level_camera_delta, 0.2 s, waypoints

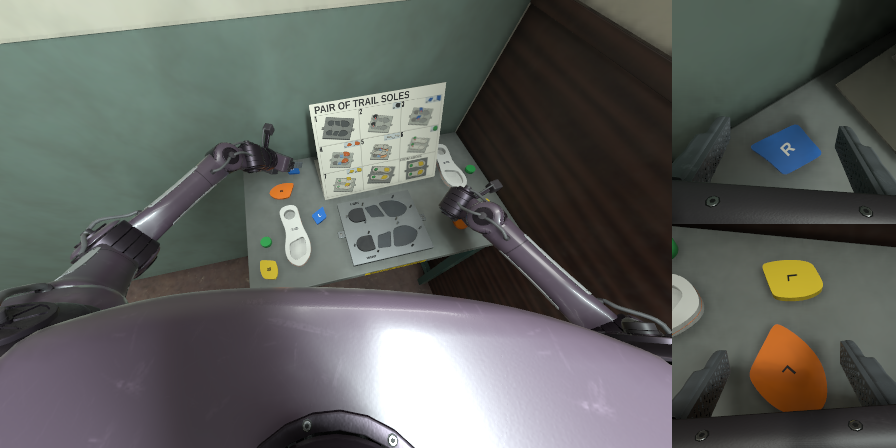R 424 621 361, 61 73 31, 46 0 -89, 87. L -173 618 570, 30 72 63, 90 0 -43, 83. Base. Camera 1533, 0 89 45, 100 0 0

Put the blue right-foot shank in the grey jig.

R500500500 L500502500500500500500 B500500500
